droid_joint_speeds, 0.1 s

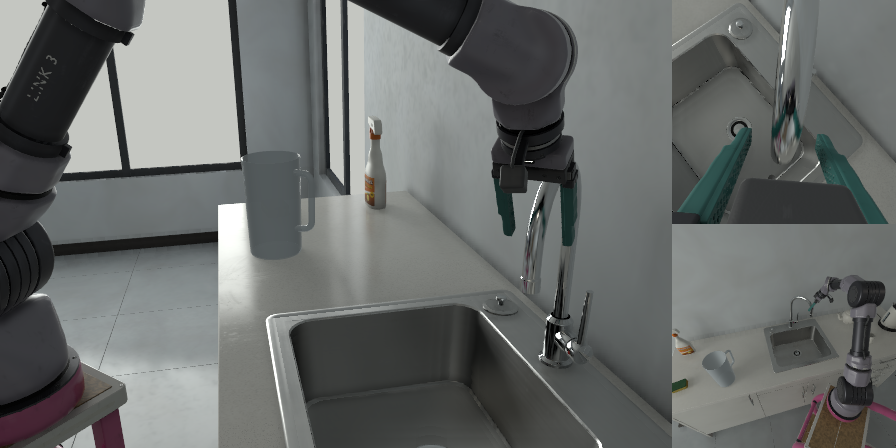R joints 65 30 9 87 7 59 -86, 653 -619 285, 45 0 -89, 0 -100 0, 62. Camera -58 -802 539, 78 54 -33, 56 -83 -2

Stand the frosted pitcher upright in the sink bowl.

[0.05, -0.09, 0.00, 0.01, -0.03, 0.11, -0.04, 0.23]
